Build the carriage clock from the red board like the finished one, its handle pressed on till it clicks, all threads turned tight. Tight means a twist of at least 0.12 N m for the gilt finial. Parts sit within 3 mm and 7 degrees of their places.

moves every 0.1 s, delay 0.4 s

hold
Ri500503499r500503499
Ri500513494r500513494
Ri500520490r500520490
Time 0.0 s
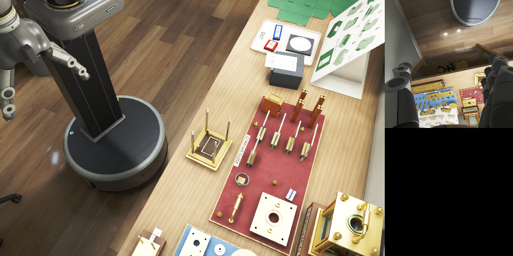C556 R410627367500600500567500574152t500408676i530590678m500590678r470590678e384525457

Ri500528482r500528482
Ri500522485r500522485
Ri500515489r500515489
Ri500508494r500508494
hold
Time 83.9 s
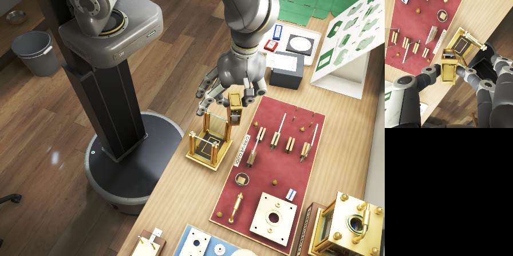C556 R521654377500600500400500506025t500474675i530595676m500522678r470595676e465530437

R494547499499518501500e528516487
R497544500499513500500
R499539501500508500500
R500529500
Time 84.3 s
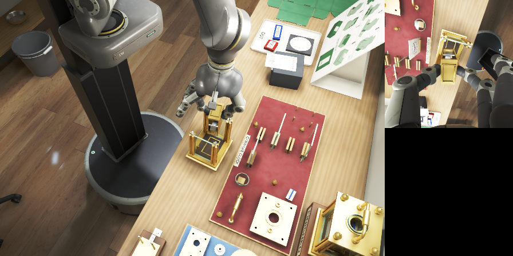C556 R511669376499600501407499536025t500474675i530595676m500522678r470595676e470532434

R500520500
R500508500499500499500
hold
R500497500
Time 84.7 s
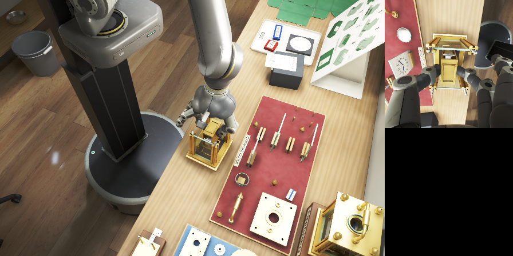C556 R511685376498600501413498549025t500474675i530595676m500522678r470594676e480538430

hold
R500499500
R500501501
R499503501501499501500
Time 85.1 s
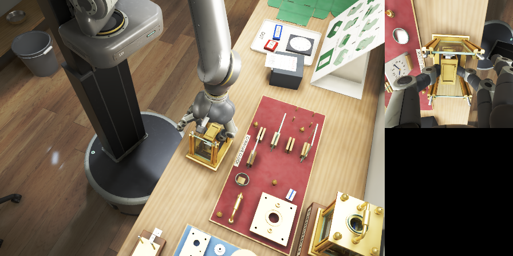C556 R511689376499600500413499549025t500474675i530595676m500522678r470594676e483541428

R499504500
R500504499
R500503500
R500502500
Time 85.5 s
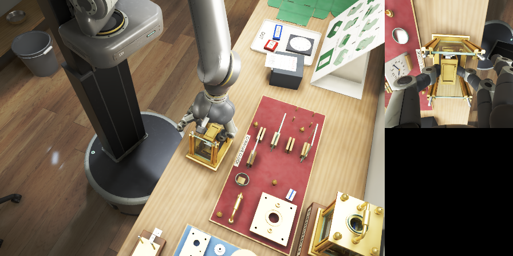C556 R511690376498600501413498548025t500474675i530595676m500522678r470594676e484542427

R500501500
R500500500
hold
hold
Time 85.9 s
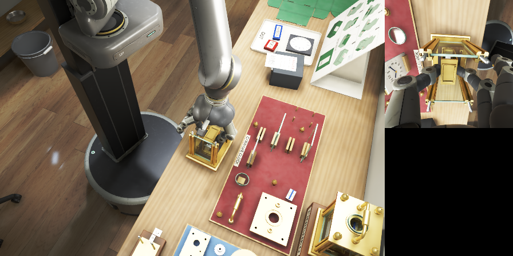C556 R511692376498600501412498548025t500474675i530595676m500522678r470594676e485543426

R500501500t500512496m500481493
Rt500499500m500499500
R500500500t500498500m500501500
Rt500497500m500502500
Rt500497500m500503500
Rt500493500i500508496m500508500r500509496
Ri500519490r500517491
